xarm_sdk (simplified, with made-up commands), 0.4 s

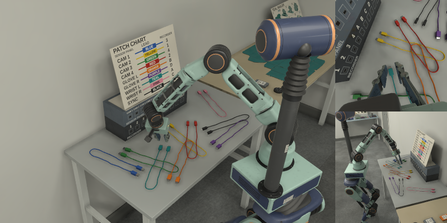R 499 242 68, 34 -37 -86, -72 -69 1, 28. Base. Camera -663 936 1149, 70 -44 -57, -53 -85 0
arm.set_servo_cartesian([499.1, 242.1, 67.8, 179.5, -30.2, -46.1])
arm.set_gripper_position(175)
base.move(0.0, 0.0, 0.0)

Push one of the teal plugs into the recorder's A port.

arm.set_servo_cartesian([498.6, 245.9, 65.8, 179.9, -30.0, -46.1])
base.move(-0.1, 0.2, 0.0)
